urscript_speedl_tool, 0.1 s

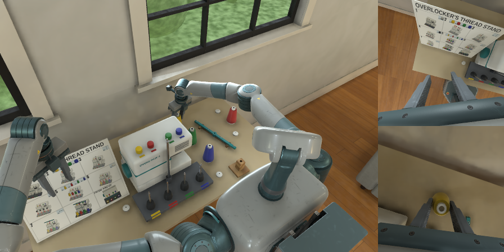R -36 1133 1135, -11 99 13, 72 -1 69, 48. L -396 802 494, 0 100 0, 53 0 85, 58. Base. Camera 1204, 2 72 69, 100 -3 0

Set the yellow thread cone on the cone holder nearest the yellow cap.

speedl(in_tool([0.029, -0.014, -0.199, 0.00, 0.00, 0.00]), a=5) # right
rq_move(180) # right
speedl(in_tool([0.000, 0.000, 0.000, 0.00, 0.00, 0.00]), a=5) # left
rq_move(140) # left
set_base([0.000, 0.000, 0.00])
